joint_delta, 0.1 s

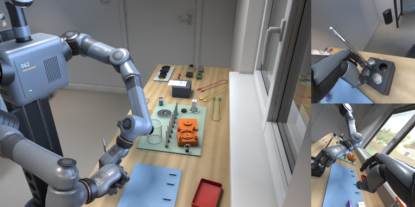R joints 64 35 -29 32 117 -86 -86, 694 -183 178, 4 49 -87, 8 86 50, 18, tips 17 23 123, 26 70 125, 6 44 75, -13 40 67. L joints 82 23 -109 53 -25 53 89, 548 -75 58, -5 2 -100, 29 96 0, 10, tips 17 -29 123, 25 -65 125, 6 -45 64, -14 -43 56. Torso joints 677. Base. Camera 1133 -595 797, -50 71 -49, 83 56 -3

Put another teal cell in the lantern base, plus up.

R499500500501500500501499t500500500i500500500m500500501r500500500 L494495499492500499495490t501490497i499510497m500500501r500500500 B500500500
